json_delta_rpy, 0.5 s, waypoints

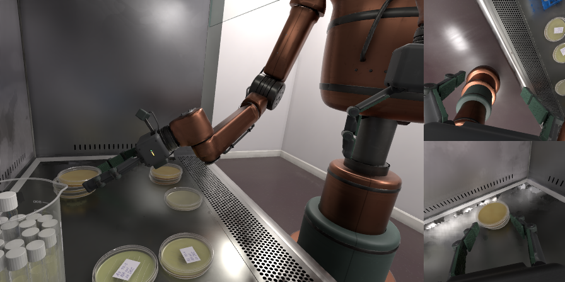R 487 -652 821, 46 -71 -53, -84 -54 0, 85. L 428 -60 973, 0 0 -100, 0 -100 0, 138. Camera 876 -214 1084, -90 -35 -27, -39 92 10

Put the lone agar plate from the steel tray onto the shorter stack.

{"right": {"position": {"x": 5.2, "y": -8.7, "z": 5.1}, "rotation": {"roll": -0.2, "pitch": 0.0, "yaw": 0.0}}, "left": {"position": {"x": 0.2, "y": 0.0, "z": 0.8}}}
